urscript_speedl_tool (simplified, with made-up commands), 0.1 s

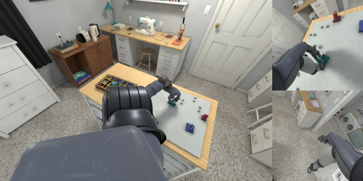R 459 248 -108, 0 100 0, 98 0 19, 96, tips 15 -12 123, 21 106 124, 4 106 125, -13 107 122, -28 104 102. L 271 634 503, 0 100 0, -98 0 -21, 20, tips 15 -29 124, 24 -64 125, 6 -64 125, -10 -41 66, -21 -39 59. Base. Head 79 46. Camera 1541, 0 72 69, 100 0 0

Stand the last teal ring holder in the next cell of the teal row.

right: speedl(in_tool([0.000, 0.000, 0.000, 0.00, 0.00, 0.00]), a=5)
right: rq_move(0)
right: set_thumb([0.000, 0.000, 0.000])
right: set_index([0.000, 0.000, 0.000])
right: set_middle([0.000, 0.000, 0.000])
right: set_ring([0.000, 0.000, 0.000])
right: set_little([0.000, 0.000, 0.000])
left: speedl(in_tool([0.000, 0.000, 0.000, 0.00, 0.00, 0.00]), a=5)
left: rq_move(221)
left: set_thumb([0.000, -0.020, 0.000])
left: set_index([0.000, 0.020, 0.000])
left: set_middle([0.000, 0.020, 0.000])
left: set_ring([0.000, 0.000, 0.000])
left: set_little([0.000, 0.000, 0.000])
set_base([0.000, 0.000, 0.00])
set_head([0.00, 0.00])
